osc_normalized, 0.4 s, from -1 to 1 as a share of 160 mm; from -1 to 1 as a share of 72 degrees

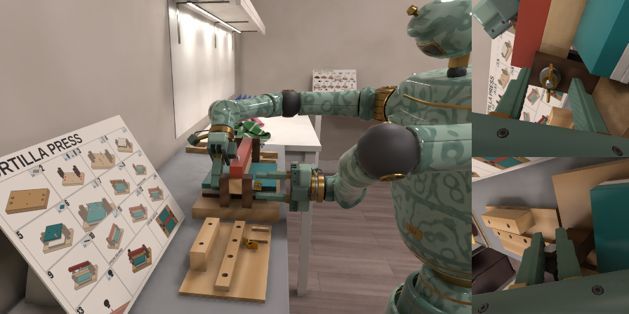R 652 -119 86, 20 61 -76, -24 -73 -64, 14. L 543 -86 86, 95 -31 0, -1 -4 -100, 44. Base. Camera 743 675 397, -17 -94 -29, -98 18 -1

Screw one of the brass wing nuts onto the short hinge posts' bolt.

[0.000, 0.000, 0.000, 0.000, 0.000, 0.000, 0.99, -0.003, -0.009, 0.000, -0.679, 0.221, -0.005, 0.20, 0.000, 0.000, 0.000]
